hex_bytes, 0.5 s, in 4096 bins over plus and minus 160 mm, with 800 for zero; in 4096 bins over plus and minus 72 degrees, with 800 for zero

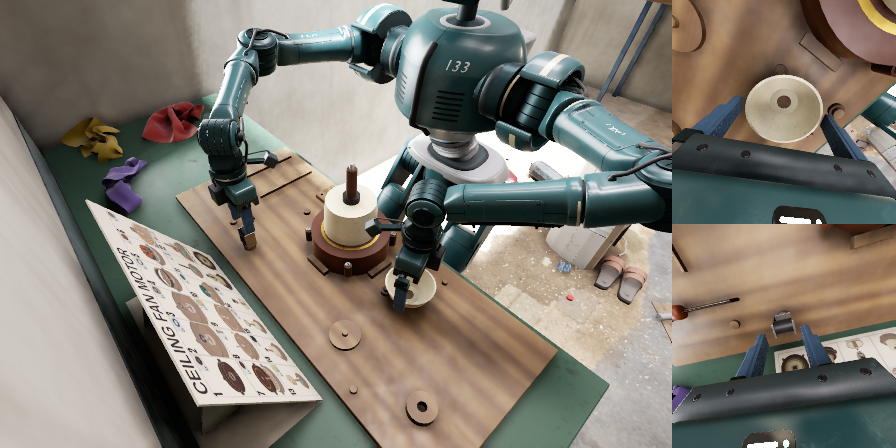R -209 566 576, 1 100 -1, 63 -1 -77, 47. L 142 603 438, 0 100 0, 49 0 87, 110. Base. Camera 1485, -1 71 71, 100 1 0

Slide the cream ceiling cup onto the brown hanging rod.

8008008008008008009307FC80083E800800800000800800800
